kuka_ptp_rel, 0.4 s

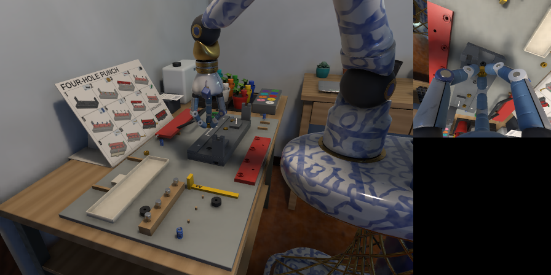R joints -55 26 -58 117 28 53 -7, 445 45 153, -1 1 -100, 98 -21 -1, 12, tips 0 -14 146, 13 6 146, -12 7 146. Torso joints 521. Base. Camera 203 693 453, 32 -83 -45, -94 -35 -3

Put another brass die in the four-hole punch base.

PTP_REL {A1 12.46, A2 7.68, A3 8.54, A4 0.92, A5 8.65, A6 -6.92, A7 -9.64}
GRIP(0.0)
